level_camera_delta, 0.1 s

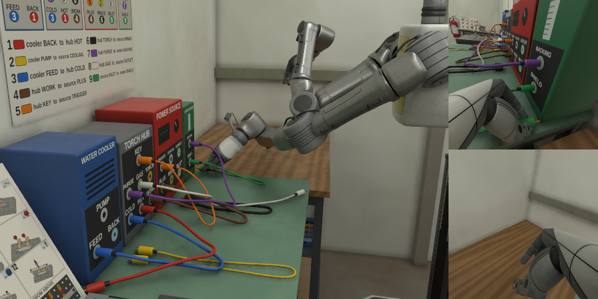R 264 215 1843, -41 91 -12, -21 3 98, 18, tips 15 27 134, 16 75 136, 7 47 80, -11 43 71. L -66 482 1497, -63 75 20, 27 -3 96, 1, tips 16 -38 134, 17 -62 135, 7 -47 74, -11 -44 65. Base. Camera 507, 0 27 96, 100 0 0

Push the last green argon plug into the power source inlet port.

R500500499500500500500t500500500i500500500m500500500r500500500 L510458495500500500499t502481493i504519492m500500498r500499498 B500500500
